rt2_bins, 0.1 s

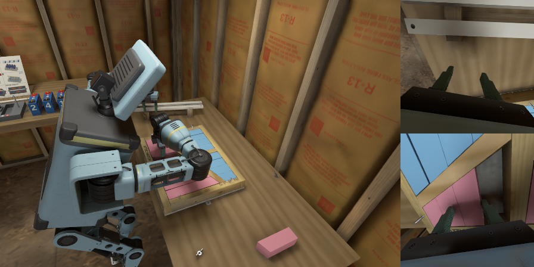R 328 99 58, 0 18 -98, 1 -98 -18, 64. L 356 442 110, 0 0 -100, 91 -41 0, 63. Base. Camera 134 -809 843, 34 73 -59, 92 -39 4

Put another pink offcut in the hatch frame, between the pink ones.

0 128 126 128 126 130 128 108 128 128 128 128 128 128 110 128 128 128
